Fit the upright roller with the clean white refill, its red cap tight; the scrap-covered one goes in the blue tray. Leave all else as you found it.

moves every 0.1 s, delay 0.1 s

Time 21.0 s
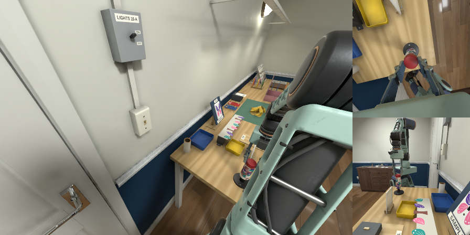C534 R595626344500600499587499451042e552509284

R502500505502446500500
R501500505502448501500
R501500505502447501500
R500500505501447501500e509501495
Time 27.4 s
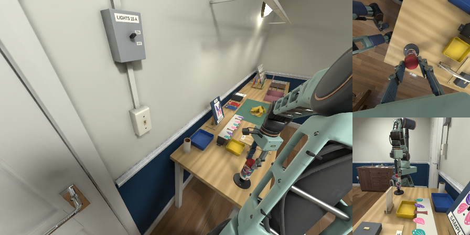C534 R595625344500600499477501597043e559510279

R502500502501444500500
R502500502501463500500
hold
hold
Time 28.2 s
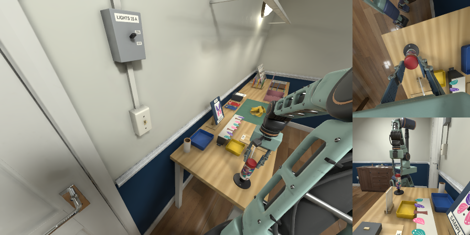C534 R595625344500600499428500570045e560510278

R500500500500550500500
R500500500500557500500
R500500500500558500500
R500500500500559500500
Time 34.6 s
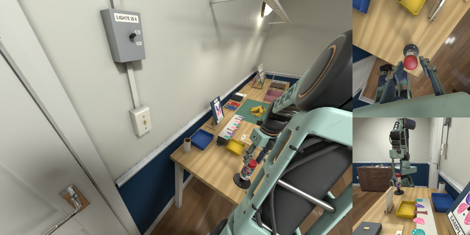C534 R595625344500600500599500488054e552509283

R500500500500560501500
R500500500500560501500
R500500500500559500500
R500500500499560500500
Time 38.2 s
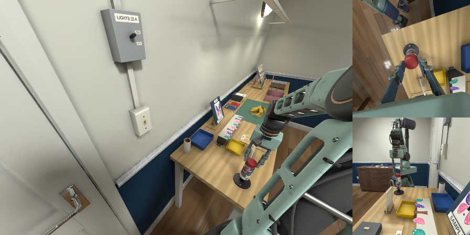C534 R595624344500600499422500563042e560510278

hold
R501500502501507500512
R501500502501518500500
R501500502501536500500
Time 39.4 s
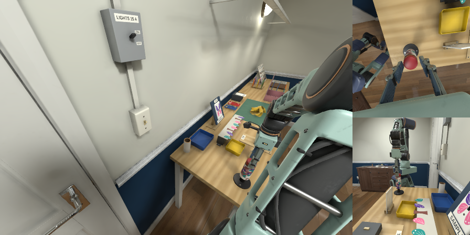C534 R595624344500600500573500569054e554509282

R500500500500559501500
R501500500500559501500
R500500500499560500500
R499500500499560500500
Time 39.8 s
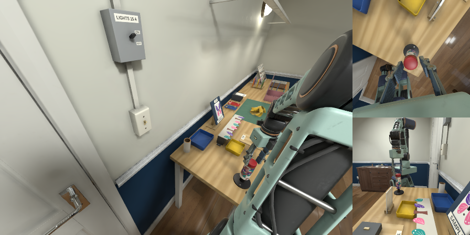C534 R595624344500600500599500488054e552509283

R500500500500560500500
R500500500500559500500
R500500500500559500500
R500500500500559500500
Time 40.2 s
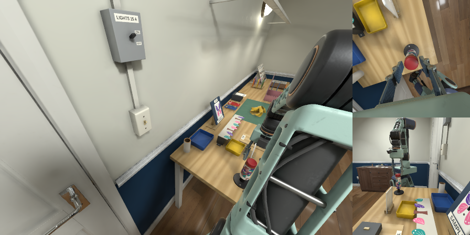C534 R595624344500600500553500415054e550509285

R500500500500559500500
R500500500500560501500
R500500500500559501500e499500501
R500501500500559500500
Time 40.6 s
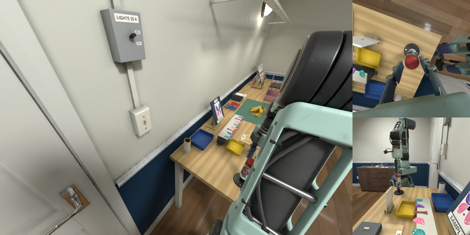C534 R595624344500600500468500405054e548509286

R500500500500554500478
R500500500500531500500
R500500500500503500500
R501500501500472499500
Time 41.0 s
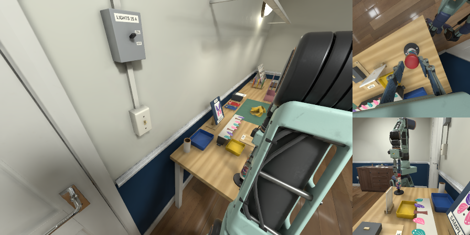C534 R595624344499600500420500440043e548509287

R502500501500450499500
R502500501501440500500
R502500501501439500500
R502500502501438499500
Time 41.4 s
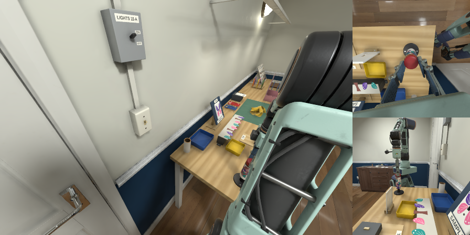C534 R595624344499600500478499403042e549509286

R502500502501437499500
R502500502501437499500
R502500502501438500500
R502500502502438500500
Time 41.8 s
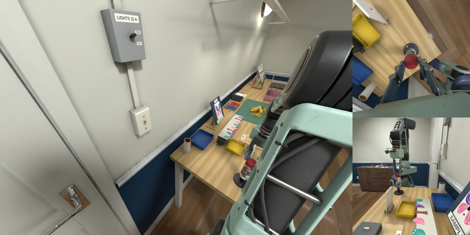C534 R595624344500600499564499423042e551509285

R502501502502439500500e507500493
R502501502502439500500
R502501502502438500500
R502501502501438501500
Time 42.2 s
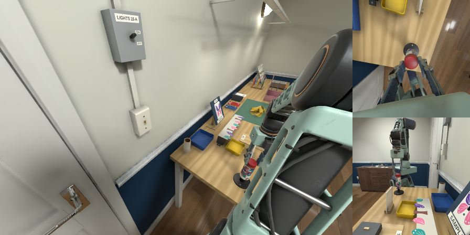C534 R595624344501600499600499500042e553509283

R502501502501438501500
R501501502501438501500
R501501502501438500500
R501501502500438500500
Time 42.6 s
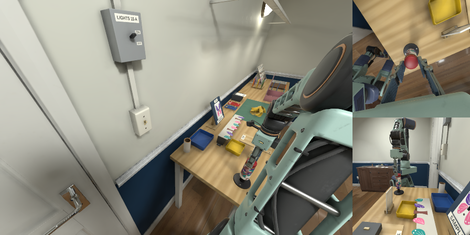C534 R595624344500600500561500579042e555509281

R501501502500439500500e510502495
R501501502501438500500
R501500502501439500500
R501498502501438500500
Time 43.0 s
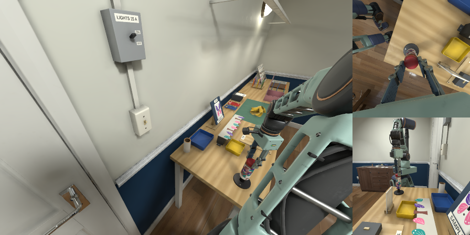C534 R595624344500600500477500597042e558510279

R501497502501443500500
R501497501501462499500
hold
R500499501500497500500
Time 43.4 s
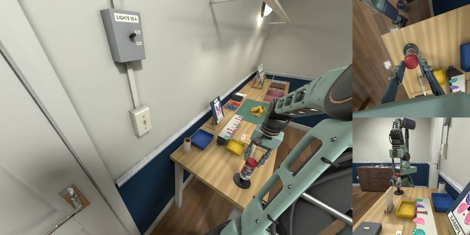C534 R595623344500600500422500563042e559510277

hold
hold
R499493501501506500500
R496486502501515500500
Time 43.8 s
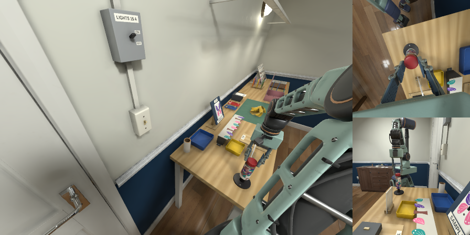C534 R595623344500600500422500563042e559510277

R487488504500529500500
R478497505499541500500
R474506506499548500500
R473511505499550500500
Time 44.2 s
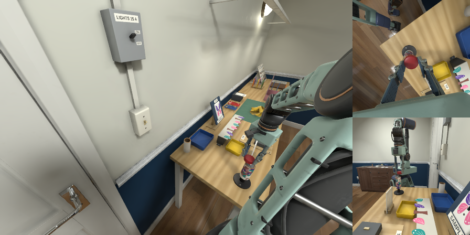C534 R588620346500600500461500592042e552508278

R474515504500551501500
R476518503500552501500
R478520502500551501500
R479522501500551500500e500502508
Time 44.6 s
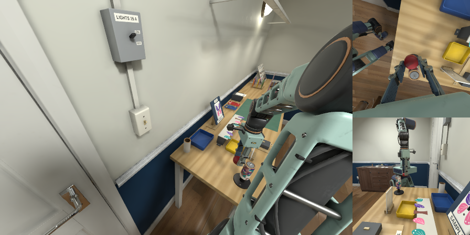C534 R578627348500600500535500594042e550508281

R481524501500552500500
R483525500500552501500
R485526500500551501500
R487527500499551500500
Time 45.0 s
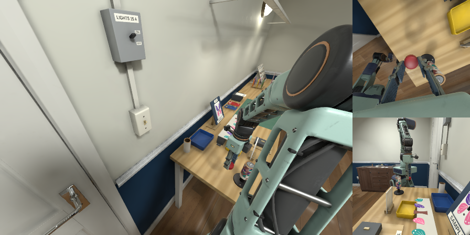C534 R570637348500600500590500543042e550510286

R490528500499551500500
R492529500500552500500
R494530499500551500500
R496529500500546500500
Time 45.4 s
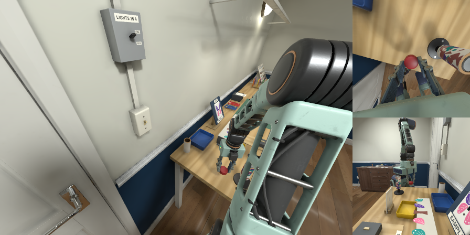C534 R566650348500600500595500469042e550513296

R498527500500529500500
R499524499
R500518499
R500512500
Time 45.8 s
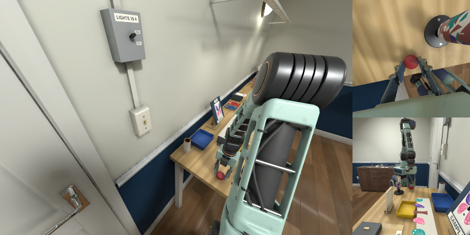C534 R565661348500600499579500438042e551517304

R500506500
hold
hold
R500501500500500500515
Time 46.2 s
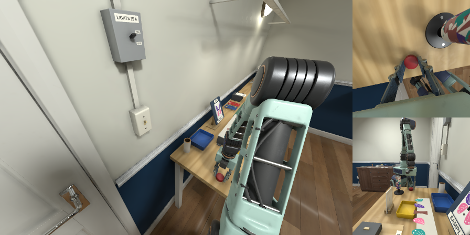C534 R565663348500600500579500438042e551518305

hold
hold
hold
R500495500501500500511
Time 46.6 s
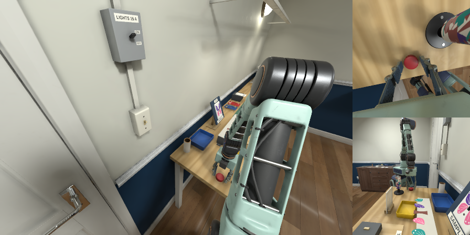C534 R565663348500600500579500438057e551518305

R500486500
R500473500
R501461501
R504454501
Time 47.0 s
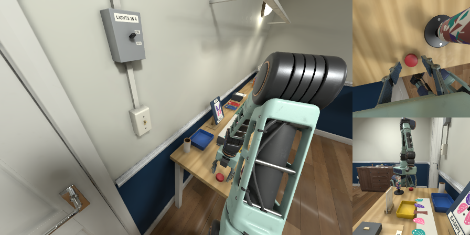C534 R565655348500600501579500438068e548513297

R507450500
R511451500
R516453500
R523455500
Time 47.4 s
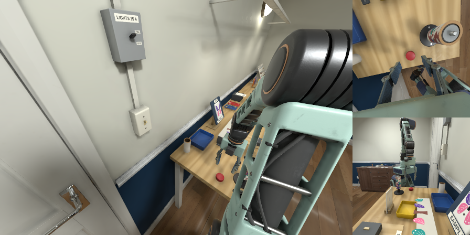C534 R568634348500600501579500438068e543507284

R530460498
R539469497
R546483494
R544499493
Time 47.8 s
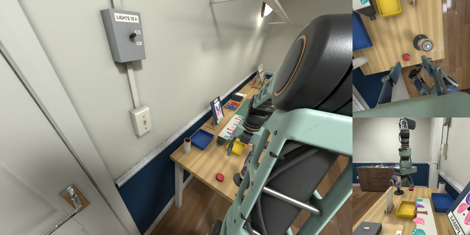C534 R583618347500600501579501438068e544507281

R534513493
R523524495e518507510
R510533497
R502533499
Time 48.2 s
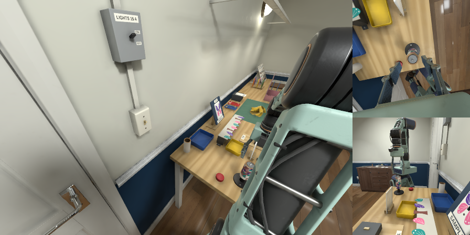C534 R595625344499600500579501438068e551510286

R499525500
R499515500
hold
hold
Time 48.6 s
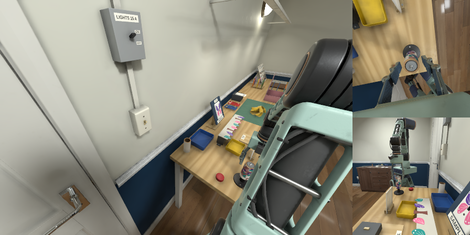C534 R595634344500600500579500438068e554511289

hold
R500500500500500500474
hold
hold
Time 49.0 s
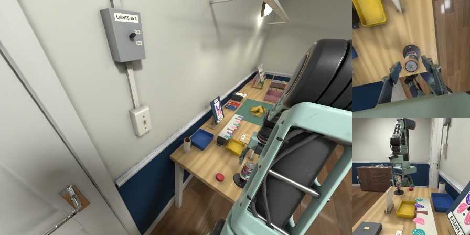C534 R595634344500600500579500438064e554511289

hold
hold
hold
R500500500500500500495
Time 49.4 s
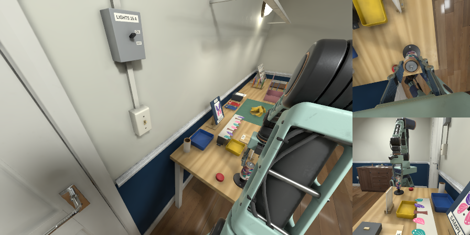C534 R595634344500600500579500438046e554511289

hold
hold
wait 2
R500490500
R500478500
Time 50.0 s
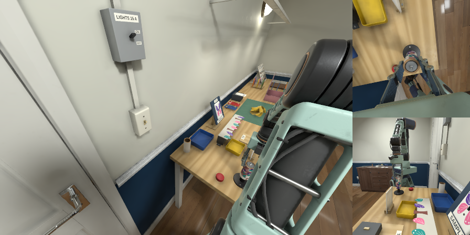C534 R595634344500600500579500438046e553511288

R501466500
R500459500
R500455500
R500456500
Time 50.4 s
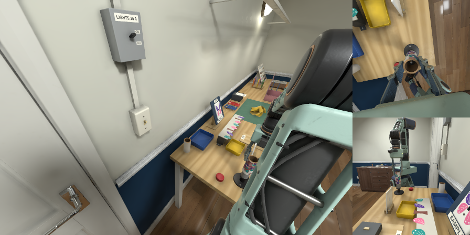C534 R595619344500600500579500438046e547508281

R499465502
R498475506
R492487519
R486496533
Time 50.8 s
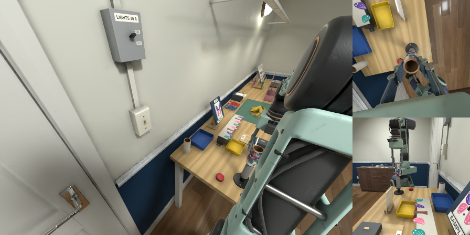C534 R595605346500600500579500438046e545507280

R481504543
R478509548
R477511549
R475512549
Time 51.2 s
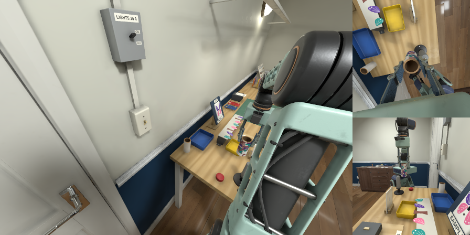C534 R586607365500600499579500438046e549511293

R474513547
R473515547e506517533
R473516546
R472517545
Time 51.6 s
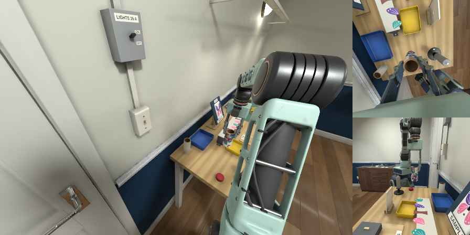C534 R575613385500600499579499438046e551519307

R471518544
R471518543
R471519541
R470521540
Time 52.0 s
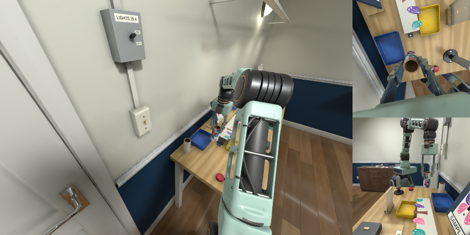C534 R563620404500600499579499438046e548531323

R471524538
R474525532
R482522522
R491517512
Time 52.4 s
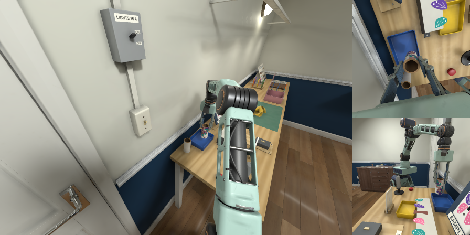C534 R551631419500600499579499438046e544544335

R498509504
R500503500500500501500
hold
R500499500
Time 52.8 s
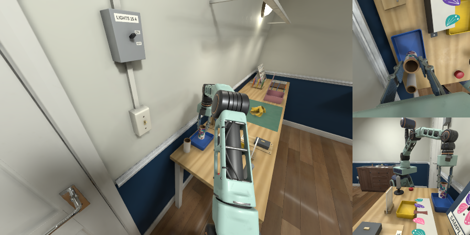C534 R550634421500600500579500438046e544546336

hold
R500501500
R500509500
R500518500
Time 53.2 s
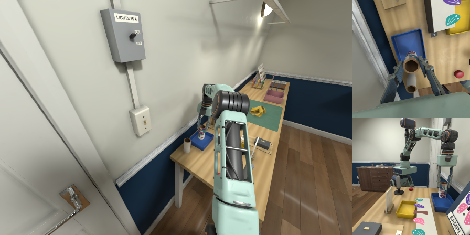C534 R550636421500600500579500438046e544546336

R500523500
R500523500
R500517500
R500512499
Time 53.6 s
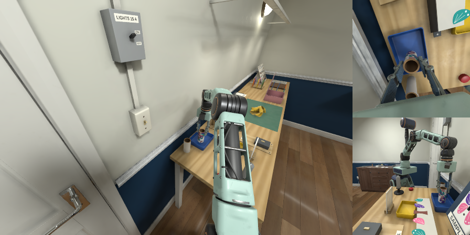C534 R550645421500600500579500438046e544549338

R500506500
hold
hold
R501502500500500500511
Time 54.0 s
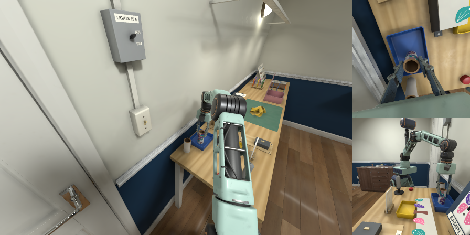C534 R550646421500600500579500438046e544549338

hold
hold
hold
R500495500500500500511
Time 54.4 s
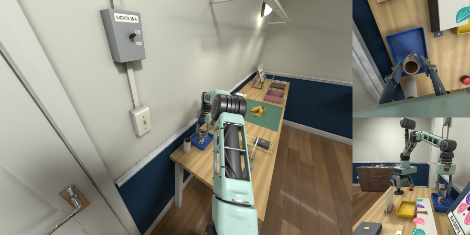C534 R550646421500600500579500438057e544549338

R500487500
R499478500500499500500
R498472499500496500500
R491473494500490500500
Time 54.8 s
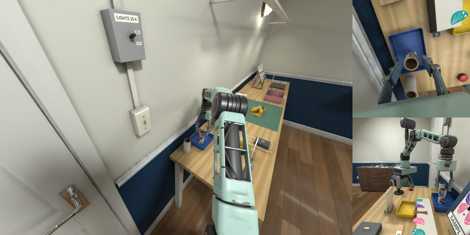C534 R550638421500600500580500440068e543546336

R480476486500481500500
R469481479500474500500
R463487474500471500500
R460494472500470500500e494475479
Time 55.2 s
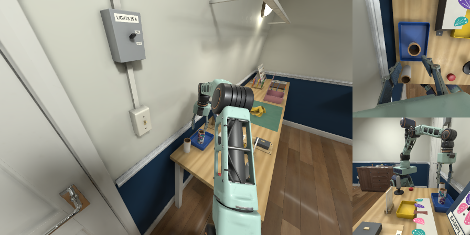C534 R538630413500600500596500472068e540535329

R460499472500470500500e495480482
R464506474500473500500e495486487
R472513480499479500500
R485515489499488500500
